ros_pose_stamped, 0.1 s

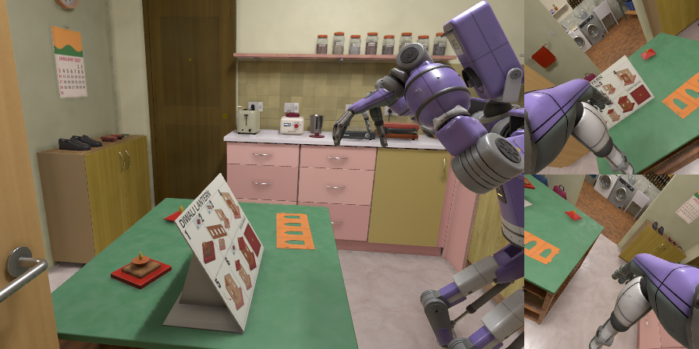R 440 -512 1113, 0 0 -100, 100 0 0, 96, tips 15 -12 123, 21 106 124, 4 106 125, -13 107 122. L 505 225 1165, 0 0 -100, -100 0 0, 96, tips 15 12 123, 21 -106 124, 4 -106 125, -13 -107 122. Base. Camera 616 1132 1303, 15 -95 -25, -99 -16 2
right_pose: {position: {x: 0.4400, y: -0.5120, z: 1.1134}, orientation: {x: 0.707, y: 0.707, z: 0.000, w: 0.001}}
right_gripper: {position: 0.0960}
right_thumb: {thumb_x: 0.0149, thumb_y: -0.0120, thumb_z: 0.1231}
right_index: {index_x: 0.0211, index_y: 0.1056, index_z: 0.1242}
right_middle: {middle_x: 0.0039, middle_y: 0.1063, middle_z: 0.1253}
right_ring: {ring_x: -0.0125, ring_y: 0.1067, ring_z: 0.1216}
left_pose: {position: {x: 0.5047, y: 0.2246, z: 1.1653}, orientation: {x: 0.707, y: -0.707, z: 0.001, w: 0.001}}
left_gripper: {position: 0.0960}
left_thumb: {thumb_x: 0.0151, thumb_y: 0.0120, thumb_z: 0.1231}
left_index: {index_x: 0.0211, index_y: -0.1057, index_z: 0.1242}
left_middle: {middle_x: 0.0040, middle_y: -0.1062, middle_z: 0.1253}
left_ring: {ring_x: -0.0125, ring_y: -0.1069, ring_z: 0.1215}
base: {forward: 0.0000, left: 0.0000, turn_left: 0.000}

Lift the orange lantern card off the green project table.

right_pose: {position: {x: 0.4407, y: -0.5118, z: 1.1132}, orientation: {x: 0.707, y: 0.707, z: 0.000, w: 0.001}}
left_pose: {position: {x: 0.5054, y: 0.2248, z: 1.1649}, orientation: {x: 0.707, y: -0.707, z: 0.001, w: 0.001}}
base: {forward: 0.0022, left: -0.0365, turn_left: 0.042}
